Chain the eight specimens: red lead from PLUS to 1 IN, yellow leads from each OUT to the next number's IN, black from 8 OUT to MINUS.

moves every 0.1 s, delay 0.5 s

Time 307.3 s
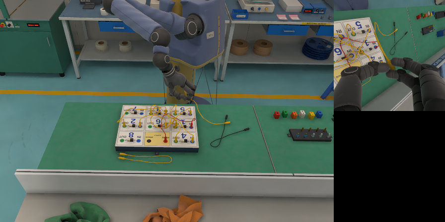C543 R528724511549587504579457456000t500489658i515513660m485503656e435640610

R465537517524528498500
R469544515523526499500
R477551511521524500500
R487553506519520500500
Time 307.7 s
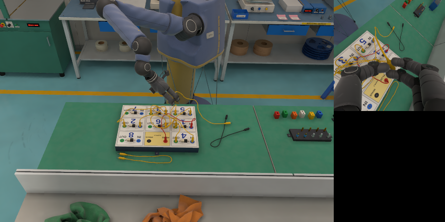C543 R511734518557582506545475414000t500489658i515513660m485502656e423651620

R495549503513513500500
R500542501506506500500t500514491i500484493m500495497
R501529501
R501518501500501501500
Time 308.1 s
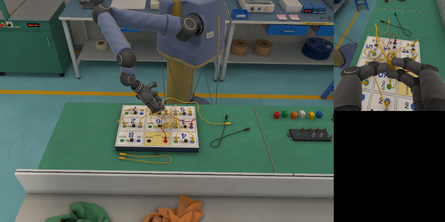C543 R497753525563577509504508400000t500489658i515513660m485502656e414664627

R500508502t500513492i500485493m500497499
Rt500510494i500487495m500499500
Rt500507496i500490496m500502501
Ri500489496m500501501
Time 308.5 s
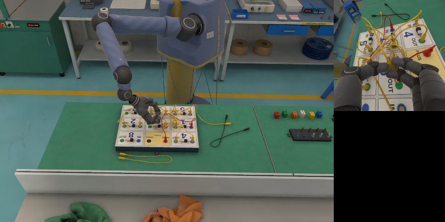C543 R494774526566575511488525404000t500489658i515513660m485502656e411675625

R501499500
Rt500509494i500488495m500499500
Rt500511493i500487494m500498499
R501499500
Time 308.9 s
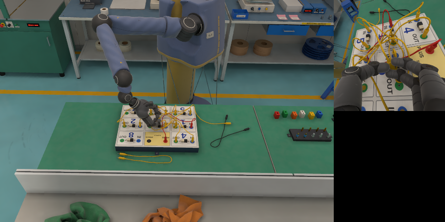C543 R494777526565575511487525404000t500489659i515513661m485502657e411677625

Rm500498499
Rt500509494i500488495m500499500
Rt500508495i500489495m500501500
hold
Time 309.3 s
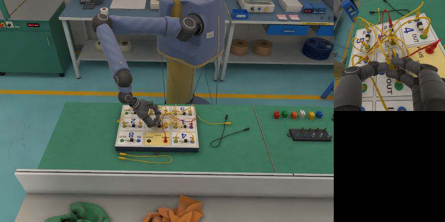C543 R494777526565575511487525404000t500489659i515512661m485502657e411677624

R499499501t500509494m500499500
R494499500m500499500
R488499499
R483500498t500508495m500501500
R482502498t500507496i500490496m500501501
R487506500
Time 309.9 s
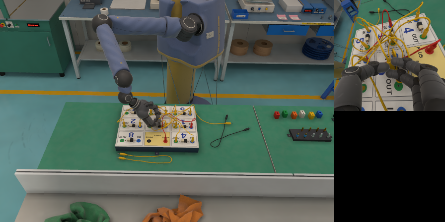C543 R494777526565575511487525404000t500489659i515512661m485502657e411677624

R494507501
R499504501
hold
hold
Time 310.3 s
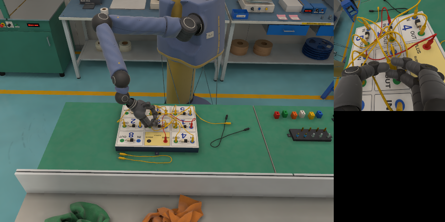C543 R489778525565575511487525404000t500489659i515512661m485502657e411676624

Ri500491496m500501501
hold
R500498501
R500498502
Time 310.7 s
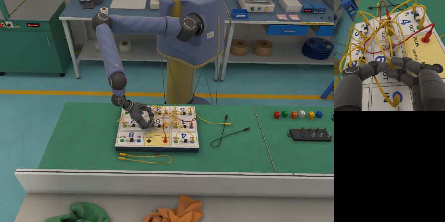C543 R485781524565575511487525404000t500489660i515512662m485502657e411676624

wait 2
R500501501
R500504501
R500504500
R499503500
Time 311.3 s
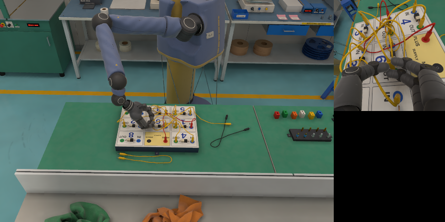C543 R485780525565575511487525404000t500489660i515512662m485503657e411676624

R498501500
R498499500
R497499499t500508495i500490495
R496499499i500489495m500499500
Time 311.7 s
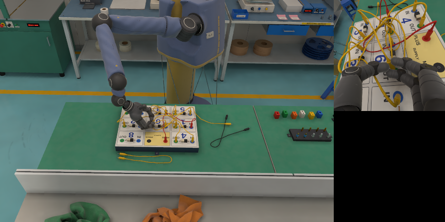C543 R485782525565575511487525404000t500489660i515512662m485502657e411676624

R495498499t500509494
R494498499m500499499
R494498499
R494498499
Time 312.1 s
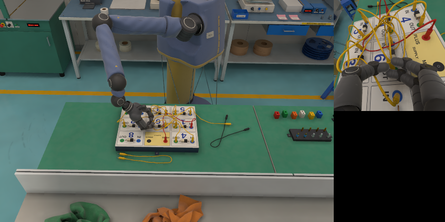C543 R485782525565575511487525404000t500489660i515512662m485503658e412676624

R495498499
R495499499
hold
hold
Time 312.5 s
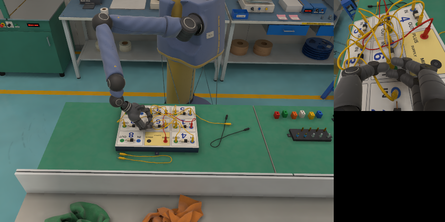C543 R483782524565575511487525404000t500488660i515513662m485502657e412676623

hold
hold
R499498500
hold
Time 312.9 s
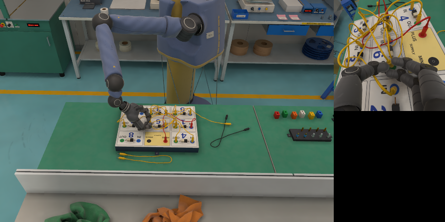C543 R481782523565575511487525404000t500488661i515513663m485502657e412675623

hold
R499498501499500504500t500512492i500486492m500498499
R499498500498500508500t500518487i500481489m500493496
R500499500498500511500t500522483i500477486m500490493
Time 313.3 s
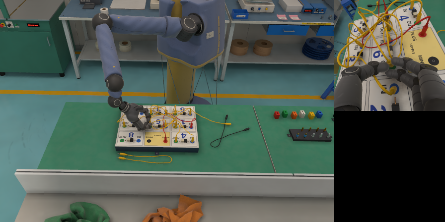C543 R481782523565575511487525404000t500488661i515513663m485502657e412675623

R500501500498500512500m500490494
R500503500498500511500t500523483
R500505501498500509500
R499507501499500506500
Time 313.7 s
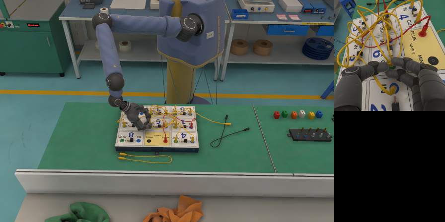C543 R481782523562578510486524404000t500488661i515513663m485502657e412674623

R500508501
R501507501
R501508501
hold
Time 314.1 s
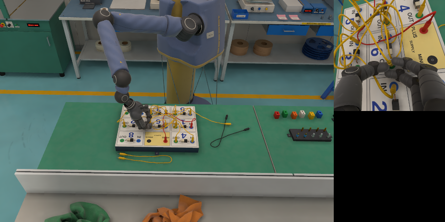C543 R481783523550586508483519403000t500488660i515513663m485499657e414670622

hold
R500503501t500522484i500478487
R500499501t500514489i500483490m500499497
R500497500t500500496i500497495m500512501
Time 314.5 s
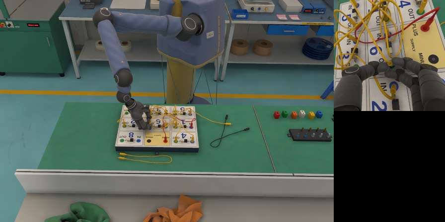C543 R481784523547588507483517403000t500489660i515514663m485499657e415669621

R500496500t500489500i500507497m500515502
Rt500488499i500508498m500516503
R501496501t500488500i500509499m500514503
Rt500495500i500504500
Rt500499500
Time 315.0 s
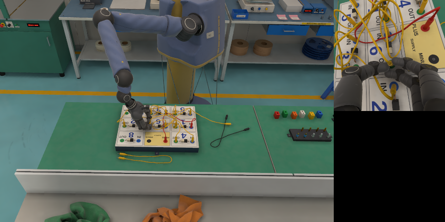C543 R481784523547588508483518403000t500489660i515514663m485499657e415669621

Rt500502500
R500497501
R496489500t500501500
R492477500
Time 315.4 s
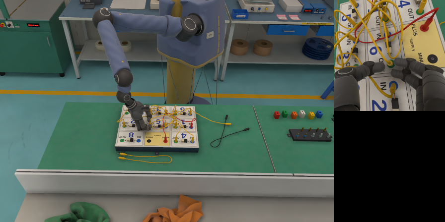C543 R481783523547588508483518403019t500477658i515521660m485516659e415669621

R492460500499499500500
R498447501497496500500
R518453504494488500500
R540468506490480499500
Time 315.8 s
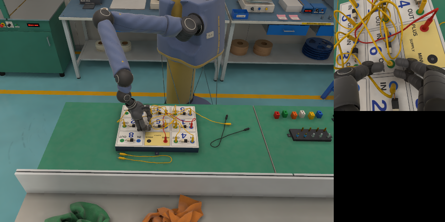C543 R481783523547588508483518403022t500477658i515522660m485521660e415669621

R552483506487475498500
R555493507485473498500
R554498508484471498500
R553498508484469498500
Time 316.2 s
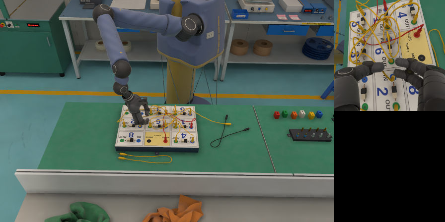C543 R478767523546588507485515402022t500477658i515522660m485521660e415662626

R552499507483469498500e509500482
R551499507482468498500e509501482
R550498508482467498500
R548498507483467498500
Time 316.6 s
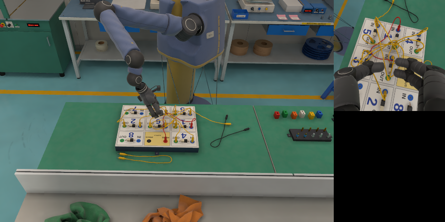C543 R498759525545589506520497402022t500477658i515522660m485521660e418659624

R548499507483467498500
R548499507482467498500
R548498507482467499500
R549498508482467499500
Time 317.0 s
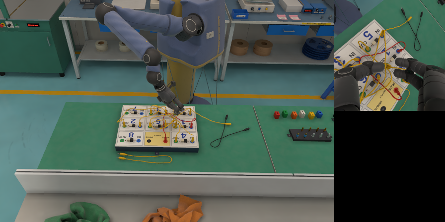C543 R521759528544590505563473427022t500477658i515522660m485521660e421658616

R549499508483467499500
R547499508483468499500
R540502506486473499500
R532505506489479500500
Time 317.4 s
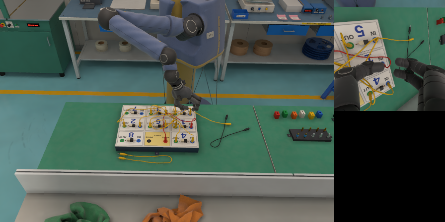C543 R542759531544590504588458477022t500477658i515522660m485521660e427661605

R529506506490482500500
R526506505492484500500
R519507504494488500500e509532481
R514508503495491500500
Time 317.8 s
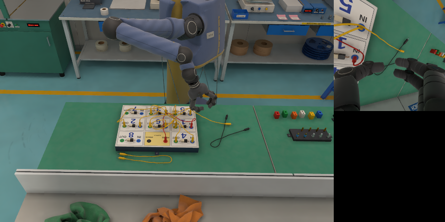C543 R564759534543590502585459534022t500477658i515522660m485521660e434668591

R513508503496492499500
R512508503496492500500e507502493
R513507503496492500500e509488495
R514507502495492500500e510481496
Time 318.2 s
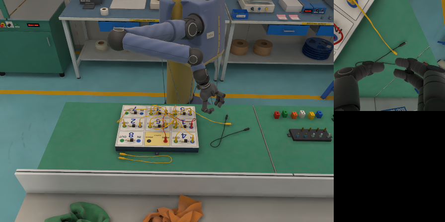C543 R577762535542591501570467563022t500477658i515522660m485521660e441679579

R515510502495491500500e514475495
R516514503495490500500e517469495
R517516503494490499500e522467495
R517516503494490499500e524470494
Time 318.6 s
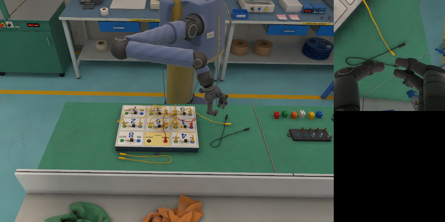C543 R582767536542591501560471574022t500477658i515522660m485521660e444686574

R517517503495490499500e528469493
R520522503495491499500e537465491
R522525503496493499500e545467488
R516522503497496499500e529490488
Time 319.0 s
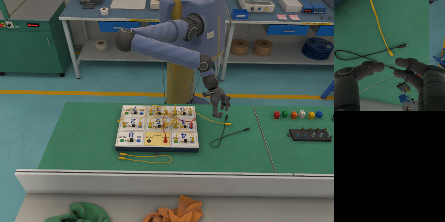C543 R590773537541591501548478585022t500477658i515522660m485521660e455667571

R507515502e508510491
R500507501500500499500e498513495
R499501501
hold
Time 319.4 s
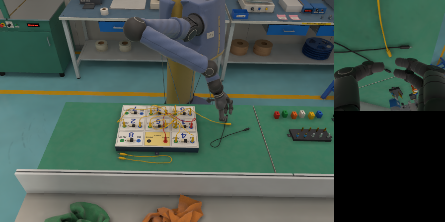C543 R598781538541591500536484592022t500477658i515522660m485521660e468654568

hold
R500501501
R498505500499501500500
R497509500
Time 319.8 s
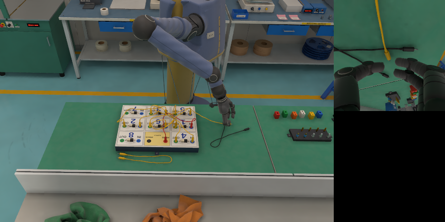C543 R602789539542591500532485594022t500477658i515522660m485521660e476652564

R497511500500501499500
R498511499
R498510497
R499505495
